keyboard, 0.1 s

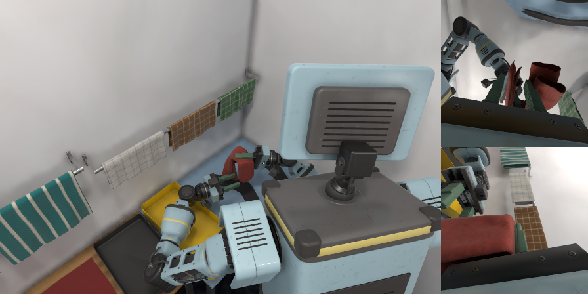R 87 808 773, -100 -9 -5, 9 -98 -15, 5. L 80 910 734, 93 -5 37, -37 0 93, 40. Base. Camera 1099, 2 70 72, 100 -2 0

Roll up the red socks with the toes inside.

L> d5 w2
